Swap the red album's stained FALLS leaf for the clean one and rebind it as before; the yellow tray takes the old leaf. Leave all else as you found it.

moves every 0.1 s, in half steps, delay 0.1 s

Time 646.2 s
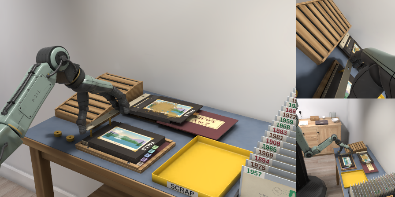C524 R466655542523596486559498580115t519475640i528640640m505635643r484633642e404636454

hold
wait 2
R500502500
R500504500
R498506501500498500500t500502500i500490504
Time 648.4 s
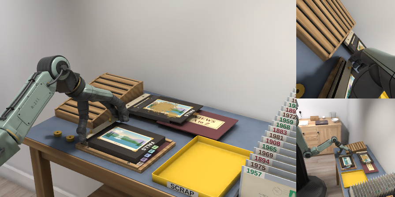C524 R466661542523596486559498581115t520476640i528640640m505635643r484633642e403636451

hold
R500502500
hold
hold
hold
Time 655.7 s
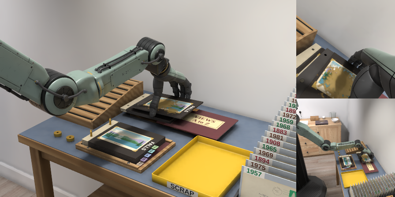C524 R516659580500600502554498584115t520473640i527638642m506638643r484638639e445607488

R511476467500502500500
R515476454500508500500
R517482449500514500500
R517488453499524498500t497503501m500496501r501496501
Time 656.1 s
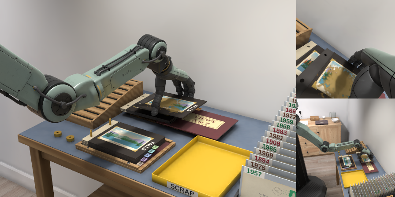C524 R518654573500600502558498582115t520473640i527638642m506638643r484638639e444610485

R514496457497532499500
R513498455497536497500
R515498450497538497500
R516498447497538497500
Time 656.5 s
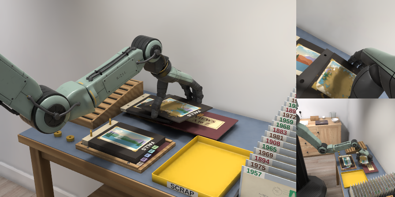C524 R522653561502600501578498562115t519473640i527637642m506638643r484638638e440616479

R518498446498538496500
R517500449498536495500
R517500449496536495500
R516500447497538497500
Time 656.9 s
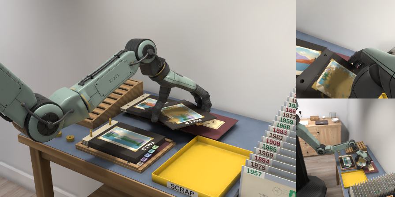C524 R525653551505600499591496541115t519473640i527637642m506638643r484638638e438619477

R516498447497538497500
R517498449497536497500
R517500449497536497500t499503500r500496502
R519500448497538497500
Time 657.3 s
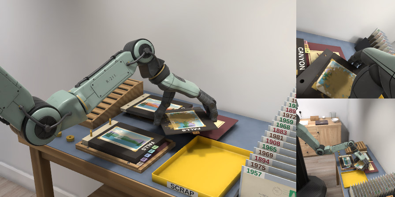C524 R529653539506600496599494514115t519473640i527637642m506638643r484638638e436620475

R517500449497538497500
R517498449498536495500
R517498449498536495500t496502500m500496500r500495502
R516498447497538497500
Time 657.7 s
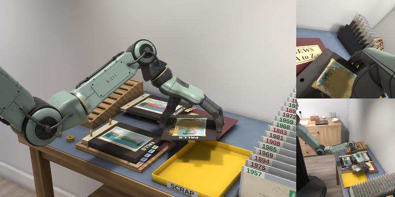C524 R533653527508599493599491485115t521473639i527638642m506638643r484638639e437620475

R517500449497538499500
R517500453497536497500
R516500456497534497500
R516504456497530497500
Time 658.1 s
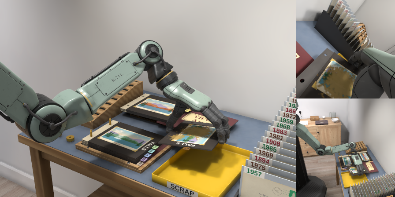C524 R537653516507599490590489458115t520473639i527638642m506638643r484637639e440618475

R516510456499524498500
R519522450499514498500
R525534443
R522540451
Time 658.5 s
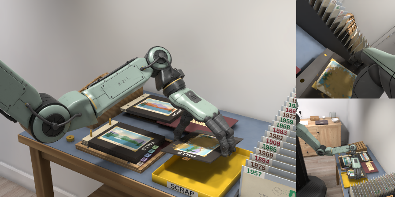C524 R541656505507599488583487445115t520473639i527638642m506638643r484637639e442617474

R515538465
R507532482
R502524495
R500512500
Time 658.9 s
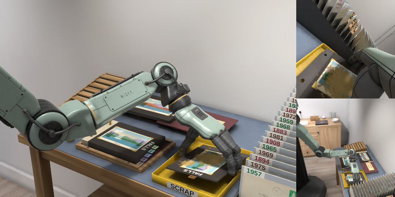C524 R544665499507599488583487445115t520473639i527638642m506638643r484637639e442620469

hold
hold
R500502500t499501500i500495502m500498500r500497501
Rt501500500i500500501m499500500r500500501
Rt500500499i500501500m500501500r500501500
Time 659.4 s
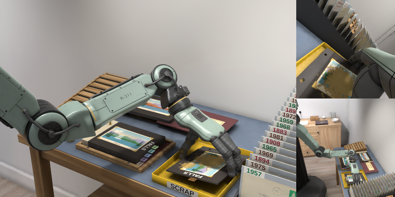C524 R544665499507599487583487445115t521473639i527638642m506638642r484638639e442620469

R500500500t499499499i500500499m500501499r500501499
Rt499498499i500500499
Rt499498499i500501499m500501499r500501498
Rt499494498i500504497m500504497r500504496
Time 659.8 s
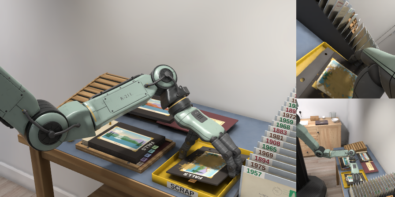C524 R544665499507599487583487445115t520471638i527640641m505640641r484639638e442620469

Rt499496498i500505495r500506495
Rt500498499i500503496
Rt500501500i500501499m500501499r500502499
R500490500
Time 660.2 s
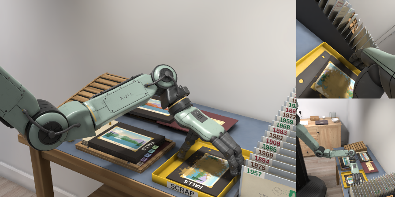C524 R544665499507599488583487445115t519468636i527644636m505644638r484645633e442620469

R500472500
R499460503
R496456506
R493462514501494502500
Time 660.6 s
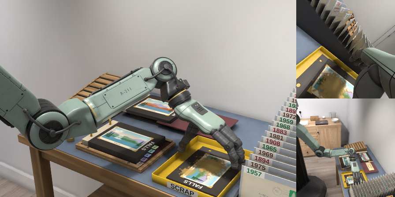C524 R543658500507599488583487445115t519468637i527644637m505644638r484645633e443619470

R492476521501484502500
R486490532499476503500
R479496546500468504500
R476498554502464504500
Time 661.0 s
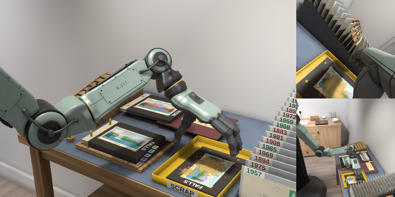C524 R541654505507599489590488458115t519468637i527644637m505644638r484645633e441620470

R475502557503464503500
R475500557503464503500
R475498557502462504500
R475500557502462504500
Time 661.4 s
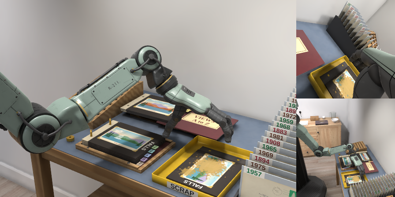C524 R535654520507599492599492488115t519468637i527644637m505644638r484645633e436622470

R475500557502464504500
R475500557503464503500
R475500557503462503500
R475500557502462504500
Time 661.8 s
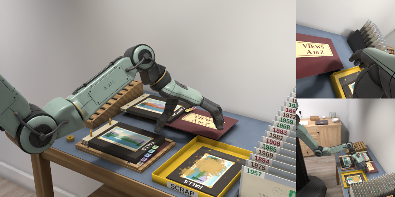C524 R530654531507600495599494513115t519468637i527644637m505644638r484645633e435623471

R476498559502464505500
R476498559504464505500
R477500556503464503500
R476500554502464504500
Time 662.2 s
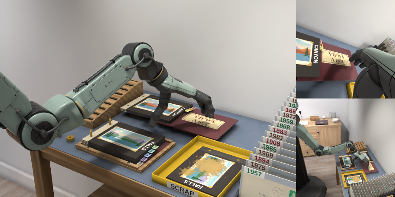C524 R524654546505600498590496544115t519468637i527644637m505644638r484645633e435622473

R475498557502462504500
R476498559504462505500
R475502557504464505500
R479500551503464503500
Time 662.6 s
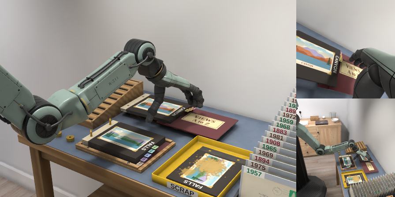C524 R519654557503600500576498565115t519468637i527644637m505644638r484645633e437620476

R483500545502464504500
R481502546502470504500
R478504554503480503500
R471510568503490501500
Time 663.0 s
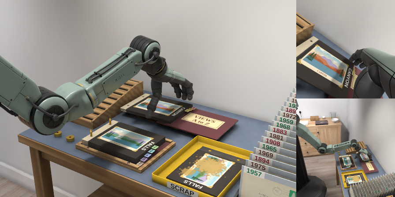C524 R513654570500600501557499582115t519468637i527644637m505644638r484645633e441615481

R464516582500496500500
R466518576
R473514558
R485508535
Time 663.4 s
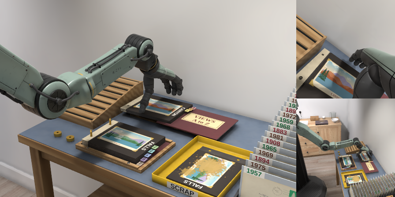C524 R507658584500600501555499583115t519468637i527644637m505644638r484645633e440610489

hold
R500500500
hold
hold
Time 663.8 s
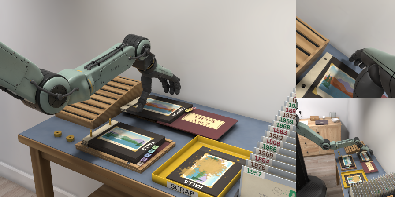C524 R506658587500600501555499583115t519468637i527644637m505644638r484645633e440608492

R500510500t501498499i500502498m500502498r500502498
R499522498
R499526498503500501500i500501499
R501522497
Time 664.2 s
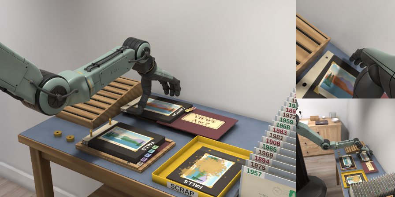C524 R505661587500600501555499583115t519467636i527645635m505646636r484647632e439609491

R502512499
R500504500
hold
hold
Rt500502501i500498501m500499501r500498502
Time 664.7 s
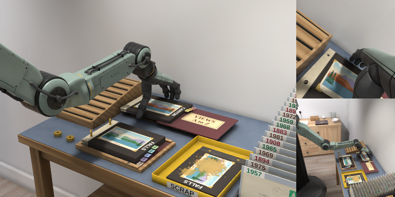C524 R506664587500600502555498583115t519466636i527645636m505646636r484647632e439609491

Rt500506503i500495504m500495504r500495504
Rt500509505i500491507m500492507r500491507
Rt500510506i500490507m500490508r500494504
Rt500502502i500501499m500502498r500497502
Ri500501497m500503495
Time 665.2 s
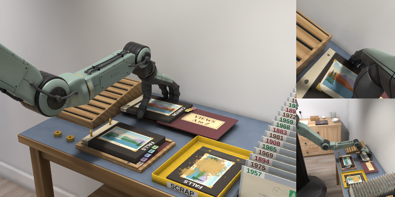C524 R506663587500600503555498583115t519472639i527639641m505639643r484639637e439609491

Rt500505501i500499498m500502496
Ri500498500
Rt500507502i500494503m500496502r500498501
Rm500496503
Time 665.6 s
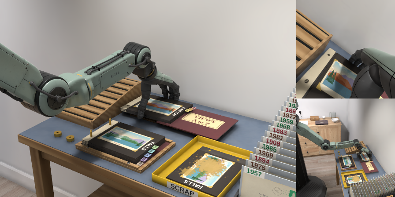C524 R506664587500600502555498583115t519473639i527640638m505642638r484640637e439609491

hold
Rm500499501
R500498500
Ri500495503
R500496500
R500492500
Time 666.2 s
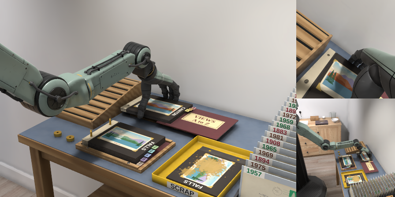C524 R506664587500600503555498583115t520474639i527639640m505640640r484639638e439609491

R502490499
R502488499
R500486500
R500486500
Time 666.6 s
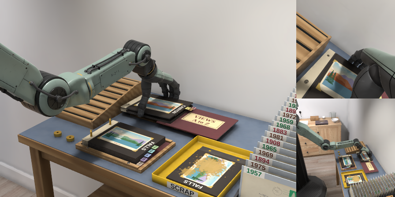C524 R506662587500600502555498583115t520474639i527639640m505640640r484640638e439609491

R500490500
hold
hold
hold
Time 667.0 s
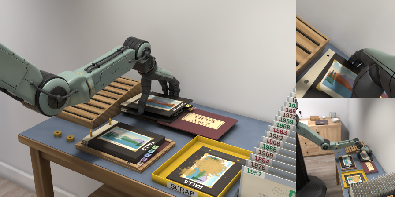C524 R506660587500600502555498583115t520474639i527639640m505640640r484640638e439609491

R493488484
R484476463
R474474441
R467480425
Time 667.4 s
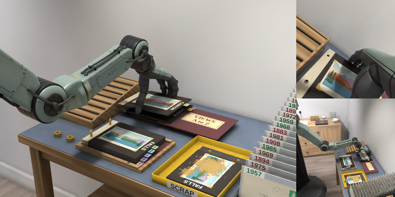C524 R503657582500600503555498583115t520474639i527639640m505640640r484640638e438612488

R461490412501500502500t498506502r501497501
R456498406502500504500
R454502402
R456502401
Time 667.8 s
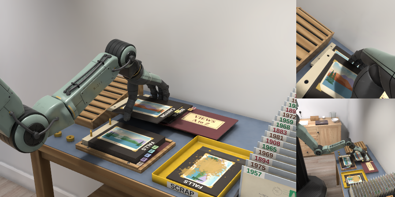C524 R495654563500600505556496583115t519474639i528639640m505640640r484640638e429624474

R456502401500498504500
R455502404
R461502412
R467502425499500503500
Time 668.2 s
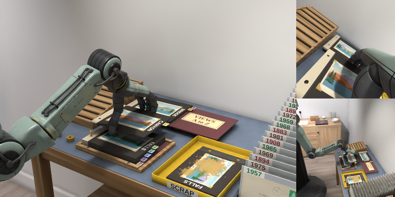C524 R485655542498600506555496583115t519474639i528639640m505640640r484640637e418633458

R477506449
R488508473
R496506491t500505502i499494503r500497501
hold
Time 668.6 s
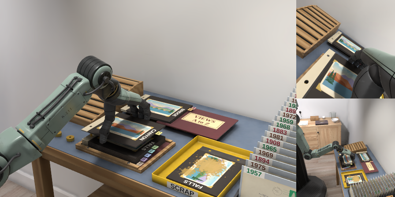C524 R481656532498600506555497583115t519474639i528639640m505640640r484640637e411636450

hold
hold
R499502498502500504500
R499506498504500505500
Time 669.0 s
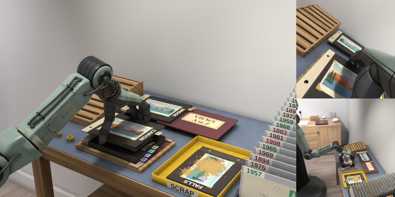C524 R481656532497600505555497583115t520474639i527639641m505640640r484639637e411636450

R498506501
R498504501
R502502499
R504504498
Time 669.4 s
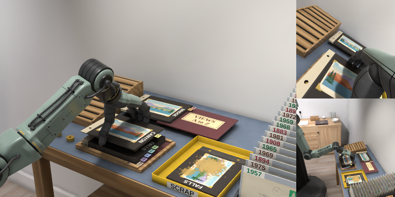C524 R481657532495600507555497583115t520474639i527639641m505640640r484639637e411636449

R502504499
R498504501
R500506500
R504508498
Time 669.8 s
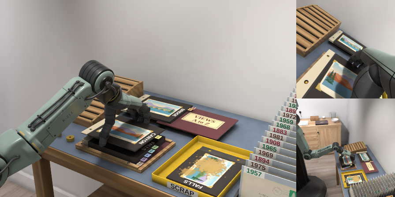C524 R481658532495600507555497583115t520474639i527639641m505640640r484639637e411636449

R500506500499500498500t498505502i501494502m501500500
R495502502498500496500
R498500501
R503500497499500498500
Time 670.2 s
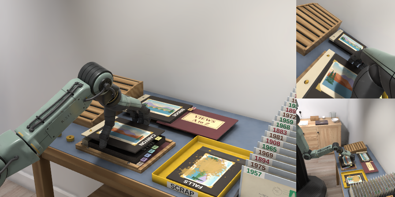C524 R481659532497600506555497583115t519474639i528639640m506641640r484640637e410636448

R499502498497500497500
R495502502
R496500502
R502500499
